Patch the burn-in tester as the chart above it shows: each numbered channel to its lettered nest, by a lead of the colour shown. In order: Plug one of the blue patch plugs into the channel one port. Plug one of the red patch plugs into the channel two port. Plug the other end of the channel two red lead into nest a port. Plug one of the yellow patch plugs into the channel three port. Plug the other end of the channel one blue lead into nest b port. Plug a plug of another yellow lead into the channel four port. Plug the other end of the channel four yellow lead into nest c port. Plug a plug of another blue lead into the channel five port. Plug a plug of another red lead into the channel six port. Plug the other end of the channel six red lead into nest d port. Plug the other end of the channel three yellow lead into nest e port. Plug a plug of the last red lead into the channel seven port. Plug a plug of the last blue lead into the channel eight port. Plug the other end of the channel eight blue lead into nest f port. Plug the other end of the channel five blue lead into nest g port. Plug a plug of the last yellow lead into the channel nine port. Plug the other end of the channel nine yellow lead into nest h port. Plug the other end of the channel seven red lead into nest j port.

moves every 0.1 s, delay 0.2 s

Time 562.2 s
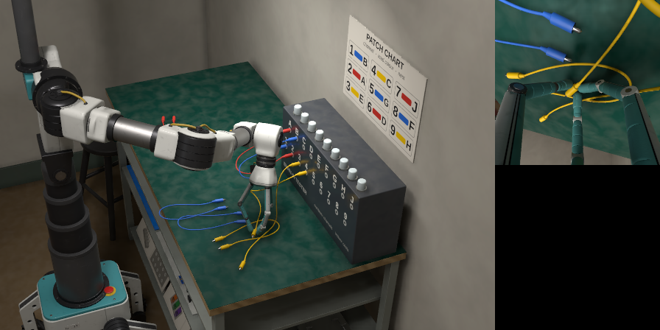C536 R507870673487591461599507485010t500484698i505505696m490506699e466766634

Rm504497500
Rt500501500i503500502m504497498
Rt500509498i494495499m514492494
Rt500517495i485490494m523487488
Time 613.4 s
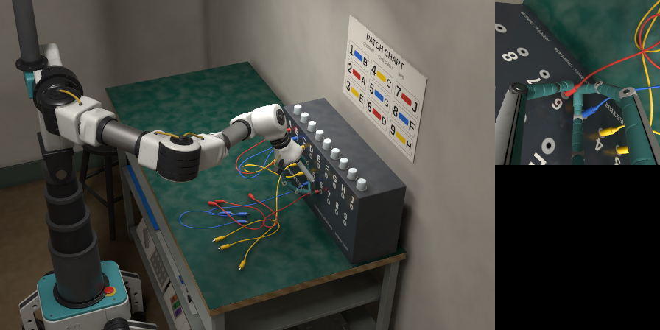C536 R547842685543590502446524581005t500488698i502505696m494505699e456759615

R505497500510500503500t500524490i477482487m528482485
R505497500511500504500t500526489i475481485m529481483
R506497500511500504500m529481484e497498495
R505497500511500504500t500525490i476481486
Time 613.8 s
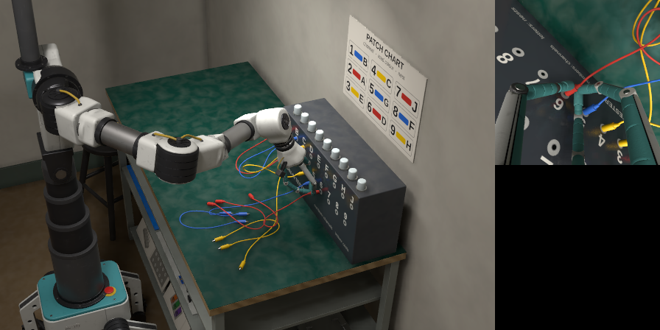C536 R548842685539591512446512583004t500488697i502506696m494505699e455759612

R505496500511500503500
R506496500511500503500
R506497500511500503500
R506497500511500503500
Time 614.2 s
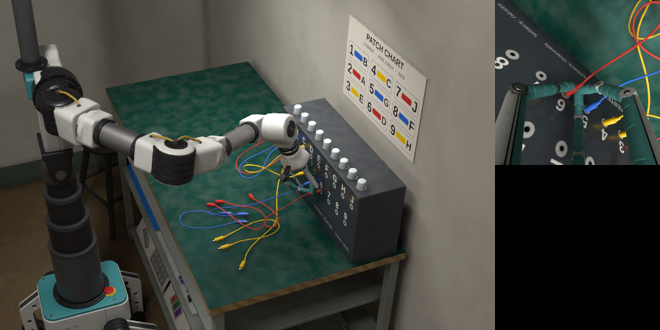C536 R548842685535591521445501584004t500489697i502506696m495506699e453759610

R507497500511500503500
R507497501510500503500
R507497501510500503500
R507497502510500503500
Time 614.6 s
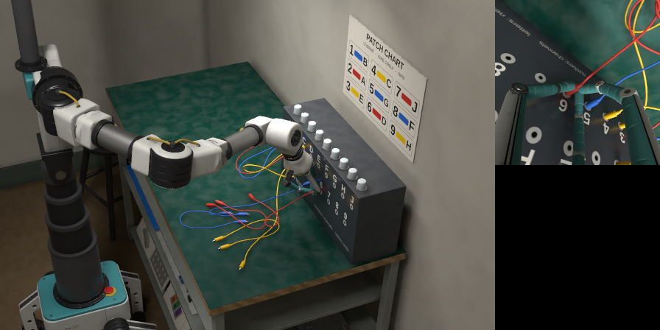C536 R548842685531590531446490583004t500489697i503507697m495506699e452760609

R507497502510500503500t500523491i474480485m526480484
R507497502509500502500
R508497502508500501500
Rm528480483
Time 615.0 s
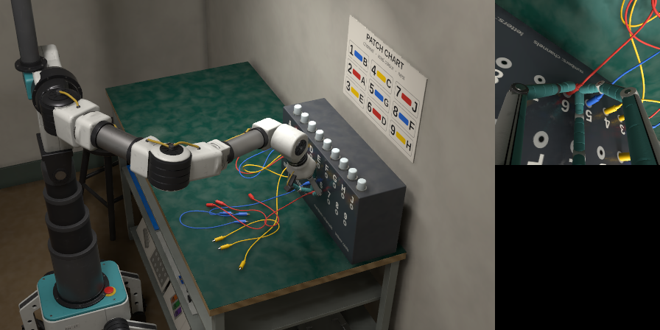C536 R549841685527588540447479582004t500490697i504507697m496506698e452761608

R506497504
hold
R503496504501500499500
hold
